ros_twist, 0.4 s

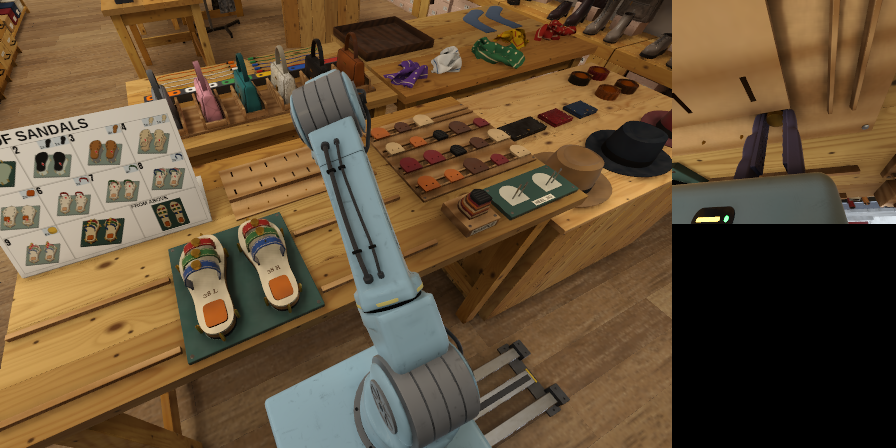R 659 -170 8, 0 0 -100, 0 -100 0, 17. Base. Camera 10 151 626, 58 -28 -77, -43 -90 0

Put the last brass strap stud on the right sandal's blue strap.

twist: {linear: {x: -0.082, y: 0.103, z: 0.087}, angular: {x: 0.00, y: 0.00, z: 0.00}}
gripper: {position: 0.000}
cmd_vel: {linear: {x: 0.000, y: 0.000}, angular: {z: 0.000}}
